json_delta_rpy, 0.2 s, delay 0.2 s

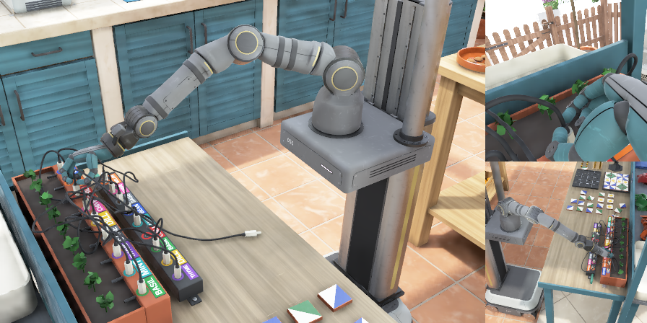R 752 -92 113, 60 58 -56, 70 -72 0, 2, tips 15 28 91, 16 49 92, 5 36 62. Base. Camera 954 982 841, -44 -72 -54, -85 52 0

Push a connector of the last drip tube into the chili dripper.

{"arm": {"position": {"x": -0.3, "y": 0.0, "z": -4.3}, "grip": 0.00, "thumb": {"thumb_x": 0.1, "thumb_y": 0.4, "thumb_z": -0.9}}}
